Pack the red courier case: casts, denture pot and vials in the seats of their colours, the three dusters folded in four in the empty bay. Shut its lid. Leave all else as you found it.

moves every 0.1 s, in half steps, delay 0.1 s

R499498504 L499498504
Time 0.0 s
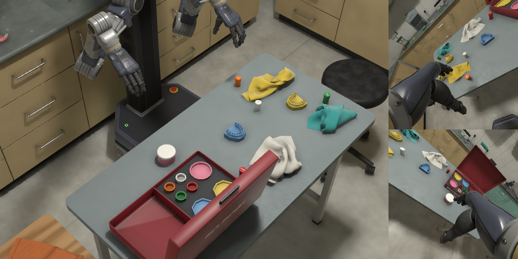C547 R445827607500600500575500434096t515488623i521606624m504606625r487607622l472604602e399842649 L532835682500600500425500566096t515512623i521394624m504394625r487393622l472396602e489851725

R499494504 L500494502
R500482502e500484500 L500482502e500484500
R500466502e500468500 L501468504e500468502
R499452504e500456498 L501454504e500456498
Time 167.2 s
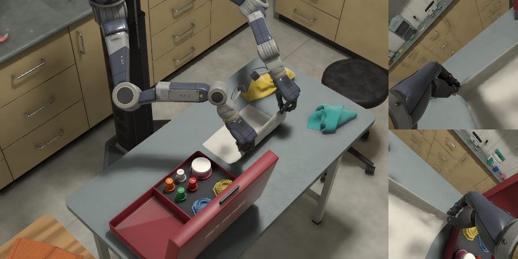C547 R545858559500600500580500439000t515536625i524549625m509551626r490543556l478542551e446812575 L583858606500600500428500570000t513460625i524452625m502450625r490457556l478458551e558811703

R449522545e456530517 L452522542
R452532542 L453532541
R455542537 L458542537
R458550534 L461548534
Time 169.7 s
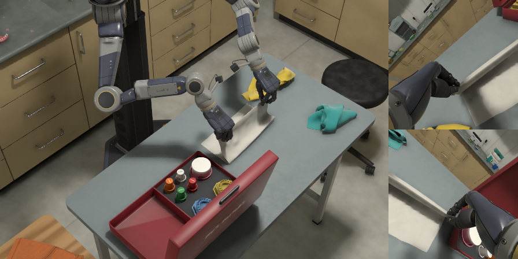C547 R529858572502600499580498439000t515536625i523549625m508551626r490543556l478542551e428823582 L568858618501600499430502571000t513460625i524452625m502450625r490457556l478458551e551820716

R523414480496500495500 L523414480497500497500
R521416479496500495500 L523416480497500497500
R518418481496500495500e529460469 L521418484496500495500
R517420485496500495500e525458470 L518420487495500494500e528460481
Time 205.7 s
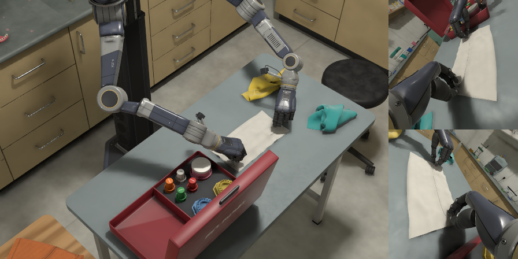C547 R539880564517598503597483515000t516545621i523556624m506555623r490542557l478541551e432819578 L582879609496599483523517596004t515464624i524440625m506451626r490460566l479461560e555815706

Rr500501499 Lt501487496i499507498m499504497r500500497l500500497
R499492498r500501499e503492492 L498494501t501486496i499506498m499505497l501500497
R500486497e504488489 L503486500t501489496r500500497e509488498
R502482496 L504482499r500500497l501499498
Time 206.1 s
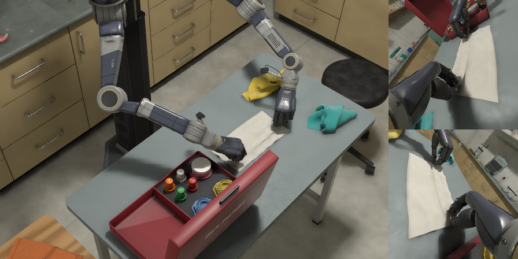C547 R539879564517598503597483515000t516545621i523556624m506555623r490543556l478542551e432818577 L582879609496599483523517596000t516457623i523445624m506451625r490460564l479461557e555815706

R502484496 L504482499t500493497i500502499m500506497l500500498
R500488497 L503488500r500500497l500500498
Ll500500498
Lr500500497l500499498
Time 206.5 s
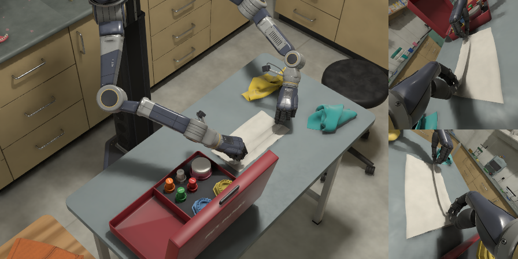C547 R539876563517598503597482515000t516545621i523556624m506555623r490543556l478542551e432816576 L584876608496599483523517596000t518455622i523446623m506452624r491460560l479460554e557813706

R498498501 Ll500499498
Lr499499498l500499498
hold
Ll500499499
Lr500499499
hold
Lr500499499
Lr500498499
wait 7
R498496501500514503500 L498496501503484500500
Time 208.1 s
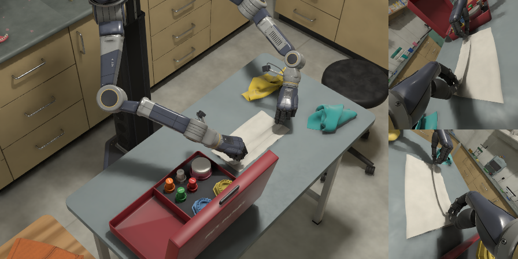C547 R539876563517598503597483515000t516545621i523556624m506555623r490543556l478542551e432816576 L584876608496599483523517596000t518455622i523446623m506452624r490457556l478458551e557813706

R498492501501528507500 L498492501507470502500
R497486500501532507500 L500488503508466501500
R498484501501532507500 L500484503508464501500
R498484501502532509500 L498484501507464502500e518476514
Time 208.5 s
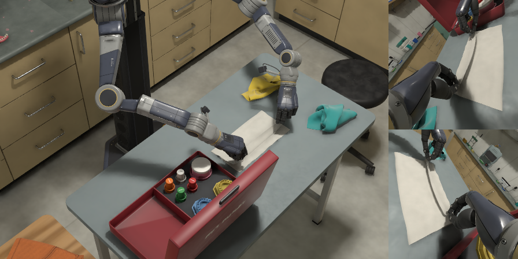C547 R539875562514599501599486499000t516545621i523556624m506555623r490543556l478542551e431815574 L584875608498599487505513599000t518455622i523445623m506452624r490457556l478458551e558812710

R499482498502532509500 L500482500507464502500
R499480498501532507500e510498499 L501482502507464502500
R499482498501532507500 L500482503507464502500
R499484498501532507500 L500484503507464502500
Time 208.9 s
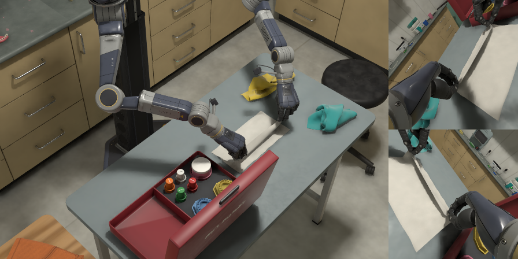C547 R539871562508600500596492475000t516545621i523556624m506555623r490543556l478542551e431815574 L584871609500600493478507597000t518455621i523445623m506453624r490457556l478458551e561807712

R497484500501532507500 L500486500508464501500
R497486500501532507500 L500486500508464501500
R499490498501530507500 L501490502507466502500
R500494500501518504500 L500494500504478502500
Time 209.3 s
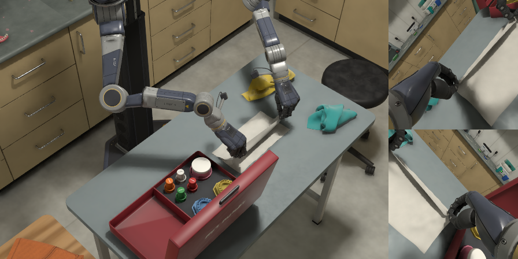C547 R538868561502600500588498452000t516545621i523556624m506555623r490543556l478542551e435816576 L585868609500600498453501588000t518454621i523445623m506453624r490457556l478458551e561807710

L498498501
hold
hold
R502506496502504506500 L504506499504496502500
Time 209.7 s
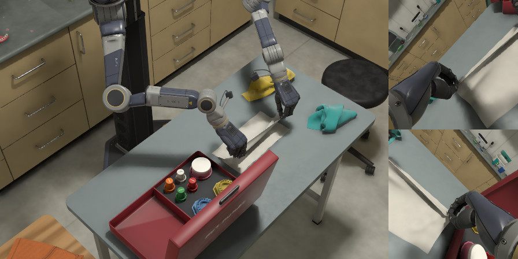C547 R539867561500600500584500445000t516545621i523556624m506555623r490543556l478542551e437816576 L585868609499600500444499583000t518454621i523445623m506453624r490457556l478458551e561807709

R509514489505506509500 L510514494508492506500e506486465
R515520484506506510500 L515520487509490508500
R517524483506508510500 L517522485510488505500
R517524483508508509500 L515524487510488505500
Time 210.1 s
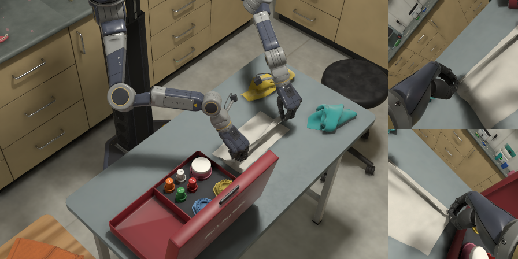C547 R540870559495600504581506442000t516545621i523556624m506555623r490543556l478542551e442814575 L587871607496600505440493580000t518454621i523445623m506453624r490457556l478458551e562805703

R515522484508508509500 L516522488509490508500
R512518484505506509500 L516518488509494508500
R511516485505504509500 L514516488508494506500
R511516485507504508500 L512514489507494505500
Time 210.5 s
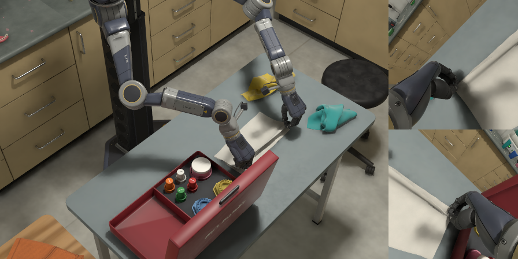C547 R544876555488599510577516438000t517545621i523556624m506555623r490543556l478542551e451811576 L591876604489599512435484575000t518454621i523445623m506453624r490457556l478458551e560804693

R511514488505506506500 L511514491507496505500
R508512491505504506500 L510512494508496506500
R506506492505504506500 L507508496508496506500
R503502497504504505500 L502502499
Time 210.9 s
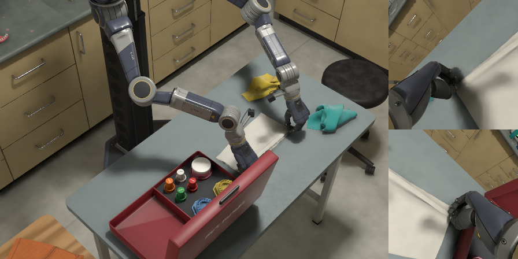C547 R546879553482597515574523437000t517545621i523556624m506555623r490543556l478542551e459808578 L593880602484597518434476571000t518454621i523445623m506454624r490457556l478458551e558802684

hold
hold
hold
hold
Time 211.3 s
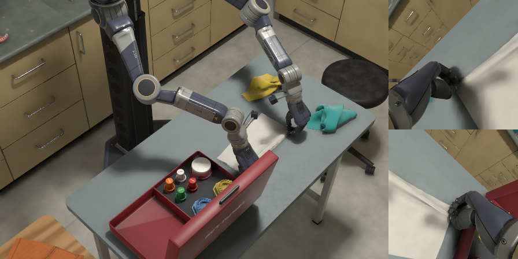C547 R547880552481597517572526436000t517545621i523556624m506555623r490543556l478542551e462807578 L594880602482597519433474570000t518454621i523445623m506454624r490457556l478458551e557802681

hold
Rt500503499i500498499m500499499r500500501l500500501 Lt498497499i499501500m500501499r500501501
Rt499495501i500503500m500504501r500499504 Lt497505501i500497501m500494500r500502503l501502502
Rt498486503i501508501m500509502r500498508l501499504 Lt497513503i500493502m500485502r500501505l500501504
Rt498483503i501509502m500510502r500499506l501498505 Lt497517503i500492501m500483502r500501506l500502505
Rm500507501 Lt497515502m500486501r500501504
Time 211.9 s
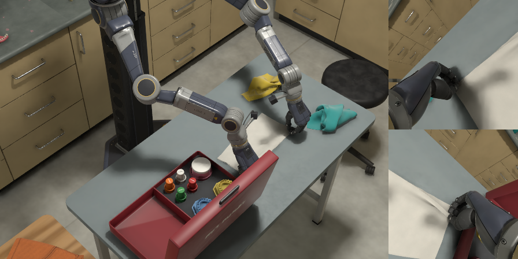C547 R547880552481597517572526436005t516540623i523560624m506560624r490541560l478541553e462807578 L594880602482597519433474570000t517458622i523442625m506447624r490458559l479460553e557802681

Ri500503500r500500502 Lt499507501m500495500r500500502l500500502
Rt500498500r500500502l500500502 Lt500501500r500500502l500500502
hold
Rr500499501l500500502 Lt500499500r500500502l501500502
